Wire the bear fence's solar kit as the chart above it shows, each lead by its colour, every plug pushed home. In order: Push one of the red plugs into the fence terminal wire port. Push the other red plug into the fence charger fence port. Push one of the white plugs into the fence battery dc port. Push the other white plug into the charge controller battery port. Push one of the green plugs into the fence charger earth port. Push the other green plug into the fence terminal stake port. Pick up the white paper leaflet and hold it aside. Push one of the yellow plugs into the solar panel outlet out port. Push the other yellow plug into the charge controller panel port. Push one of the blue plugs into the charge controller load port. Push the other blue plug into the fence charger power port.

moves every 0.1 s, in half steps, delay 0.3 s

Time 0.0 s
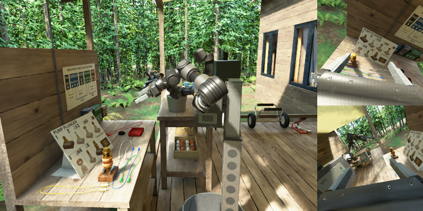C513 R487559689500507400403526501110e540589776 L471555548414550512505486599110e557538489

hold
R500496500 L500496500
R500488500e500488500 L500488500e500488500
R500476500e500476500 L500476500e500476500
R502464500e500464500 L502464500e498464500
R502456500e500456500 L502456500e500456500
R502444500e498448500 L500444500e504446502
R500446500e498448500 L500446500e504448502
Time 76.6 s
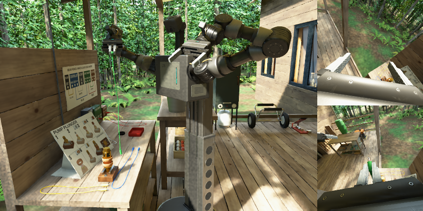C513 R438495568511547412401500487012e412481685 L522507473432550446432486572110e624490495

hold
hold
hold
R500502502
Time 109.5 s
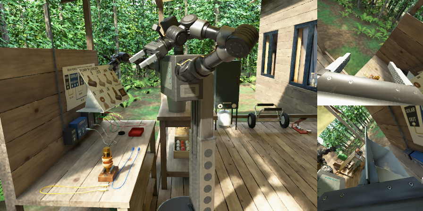C513 R410525677490530405417550524003e476519773 L473507489418550471459486590110e578488478

R502496502496500500500 B500500418
R502496502 L502498502 B500500417
B500500414
B500500414
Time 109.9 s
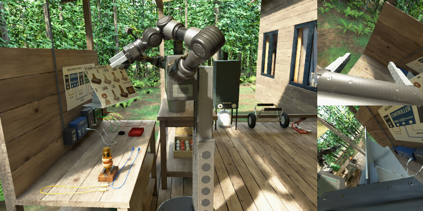C513 R422525703471529409423550540003e512519784 L447507506414550487477486596110e543489474

B500500414
B500500412
B500500413
B500500413
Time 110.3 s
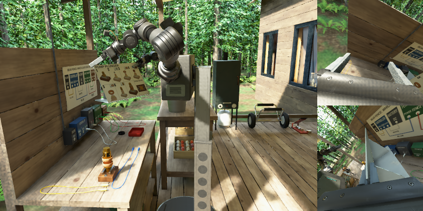C513 R449525734447529420438550560003e552519788 L418507538414550511505486599110e505489479

B500500414
B500500417
B500500419
B500500420
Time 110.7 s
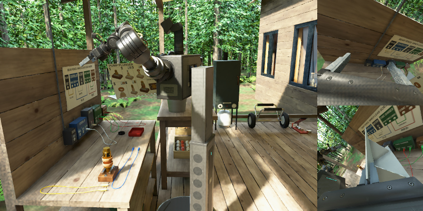C513 R476525753431529434453550572003e593519781 L402507569419550530527486595110e469489494

B500500423
B500500428
B500500432
B500500435
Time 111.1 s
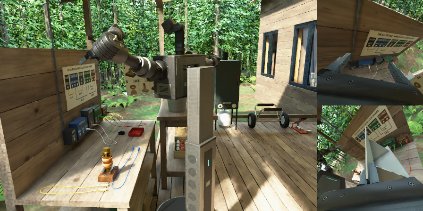C513 R513525768415529456474550582003e629519765 L391507610430550551552486584110e440489517

B500500440
B500500445
R498498498 L500500496 B500500451
B500500455
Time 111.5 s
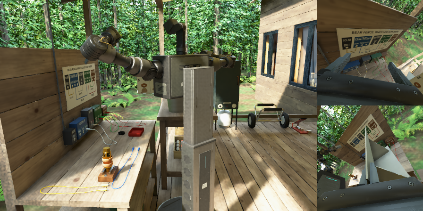C513 R543525771408529474492550586003e656519745 L392507642442550565568486572110e419489541

B500500461
R498496500 B500500467
B500500473
Le504498494 B500500480
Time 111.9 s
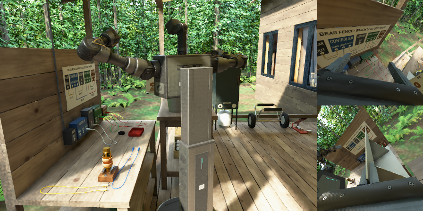C513 R564525770405529488505550586003e672519727 L396507665453550573578486561110e408489560

L498500498 B500500485
R498498498 L498500496e496508502 B500500492
Le492508506 B498500497
B491500497
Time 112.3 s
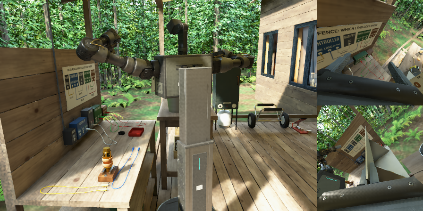C513 R576525768405529496512550586003e680519716 L400507677459550576583486554110e403489572

B479500493
B467501488
R507492486 B456501483
B448501481
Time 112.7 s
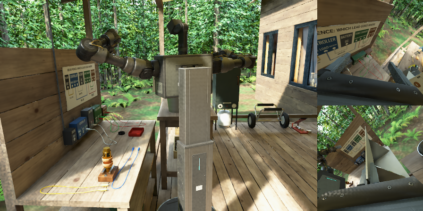C513 R579525767404529497513551585003e682519712 L400507679460550577584486553110e402490573

B441501480
R500496498 Le508492492 B437501478
L496502502 B433502476
B432502475
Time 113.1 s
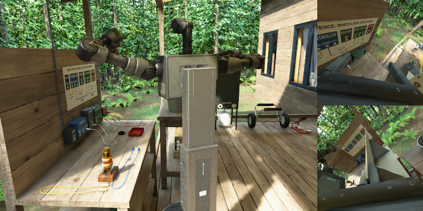C513 R589525752404529501517551585003e692519690 L408507671463550578586486549110e405490564

B435502476
B439501480
B445501481
R492500506 Le494508510 B454501483
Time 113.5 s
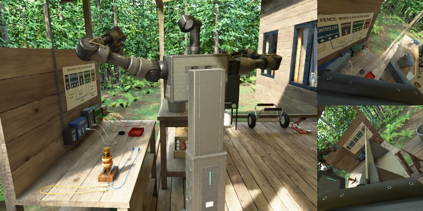C513 R609525718405529509523550583003e705519652 L421507652470550581589486542110e411489547

B463501486
B475500492
B487500496
hold
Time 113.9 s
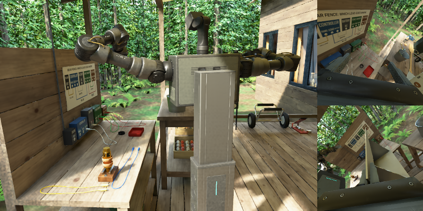C513 R622524690406529515528550582003e714519620 L431507635474549583592486537110e414489533

hold
hold
hold
R502494494
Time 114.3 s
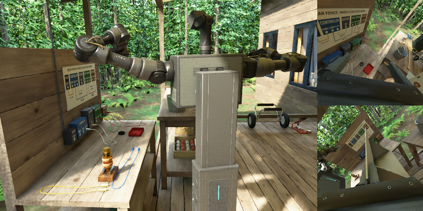C513 R624524683406529516529550581003e716519611 L433507630476549583592485536110e414490529

hold
hold
hold
hold
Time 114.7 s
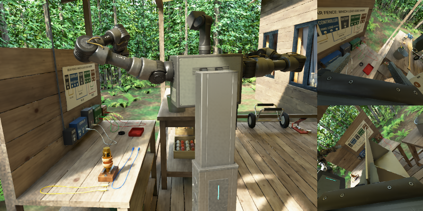C513 R624525684406529516530551581003e716519611 L433507633476550583592486536110e414490529

L492506492500504502460e518496457
L485510477502508504460e521514429
L478514461506512504460e519548421
R500496494 L474520457506516506460e513574424
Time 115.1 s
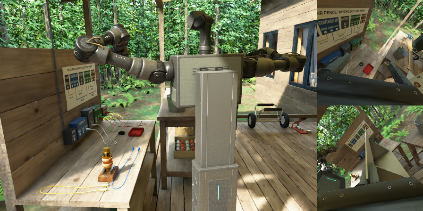C513 R625525684406529516530550581003e716519611 L433507632476550583592486535110e414490529

L470526457504516506460e521572419
L462532452504520508472e542568404
L456538440506524510500e556580396
L451544426510528510500
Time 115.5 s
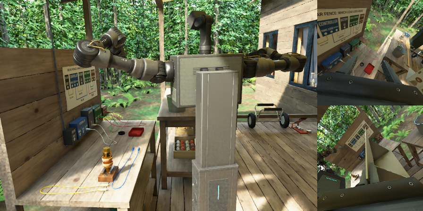C513 R625525684406529516529550581003e716519611 L430509628480548586595487529072e417497515

L447550416510530512500
L442554412510534512500
L438558411509536514500
L441558414509536514500
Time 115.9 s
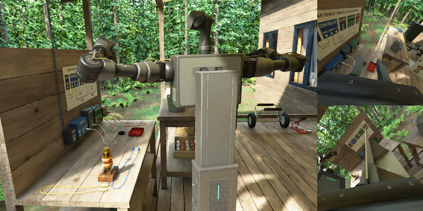C513 R625525684406529516530550581003e716519611 L422516617490543589599493515036e427514496

L452558412509534516500
L460560408509536516500e529486477
L470564407509536516500
L478566407505536516500
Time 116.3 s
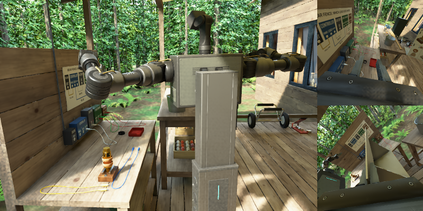C513 R625525683406529516530550581003e716519611 L411526600508536593600501491036e438528485

L488568411495534516500
L495568420483530515500
L503570422475528515500
L511572422473528517500
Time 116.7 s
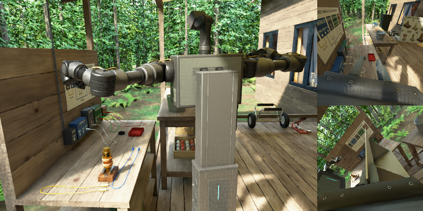C513 R625525684406529516530550581003e716519611 L403540580529532590593514465036e443523481

L517572421473530517500
L521574421473530515500e478398555
L525576419473528515500e477404565
L529578419473528515500e477416569
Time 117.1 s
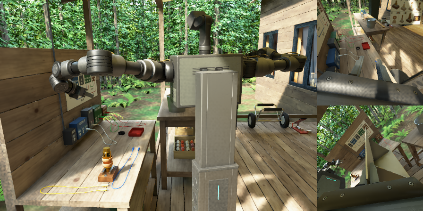C513 R625525684406529516530550581003e716519611 L403552565540544580584517449036e440503486

L533578419473528517500e471430577
L533576419475528517500e465446581
L533578415475528515500e456458592
L532584413475526515500e440480610
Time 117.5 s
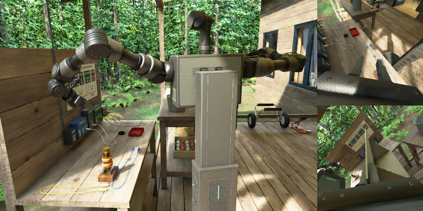C513 R625525684406529516530550581003e716519611 L408569548549563560569514429036e436484498

L530586413475526515500e427508623
L525588415475526515500e421538627
L519580427477524515500e425562617
L512570438479522513500e434578605
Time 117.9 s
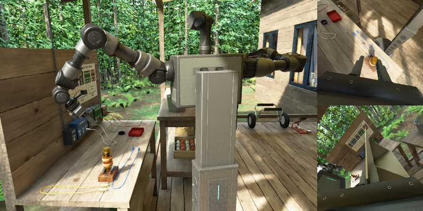C513 R625525684406529516530550581003e716519611 L415585531551577539553508415036e427476515

L508564446481520513500e446584590
L504562454484518511500e459588568
L502562458486516509500e468592555
L494576462496510500500e476606509
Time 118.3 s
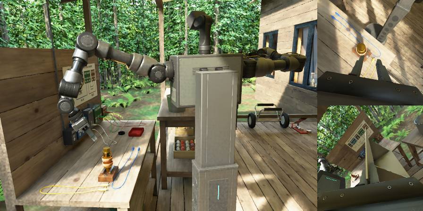C513 R625525684406529516530550581003e716519611 L419601517548586517537498407036e412487538

L483594467506498490500
L475608477515494485500
L473608485515494485500
L484596495513494486500
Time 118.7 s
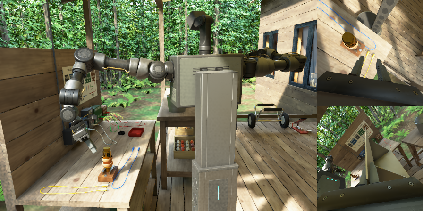C513 R625525684406529516530551581003e716519611 L419613508545589505528491404036e405506548

L502578504510494488500e537614435
L512554506508496492500e530568447
L514530505504496496500
L510516504502498498500
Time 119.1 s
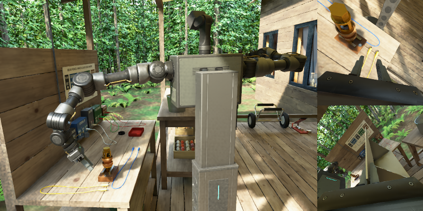C513 R624524683406530516530550581003e716519611 L414634505554583515531497405036e407536534

L504508502
hold
hold
hold
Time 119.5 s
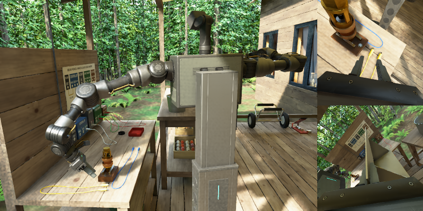C513 R625525684406529516530550581003e716519611 L417642506557580520533500406036e412546527

L506508500
L514520501
L522534501502498500500
L526544503
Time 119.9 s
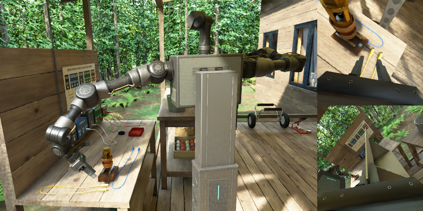C513 R625525684406529516530550581003e716519611 L417643506557580520533500406036e412546527

L530548503
L532546507
L530540507
L524532509
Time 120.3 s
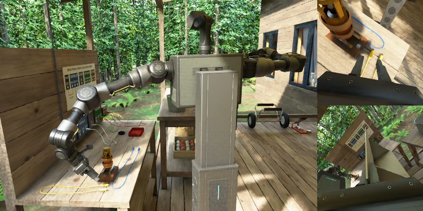C513 R625525684406529516530550581003e716519611 L420647507556580521534500406036e413550527

L516524507
L510516502
L506508502
L502502500
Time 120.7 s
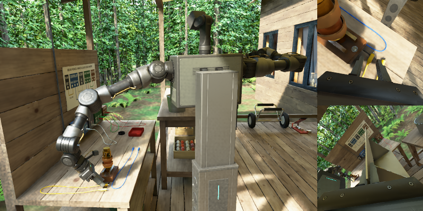C513 R625525684406529516530550581003e716519611 L426656508556580521534501406036e414554528

hold
hold
L500500500500500500464
hold
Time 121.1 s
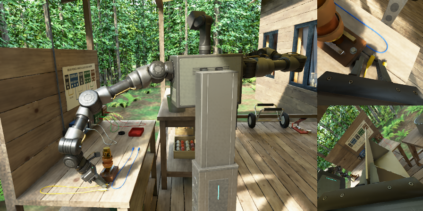C513 R625525684406529516530550581003e716519611 L428658509556580521534500406036e414555529

hold
hold
hold
hold
L500492498
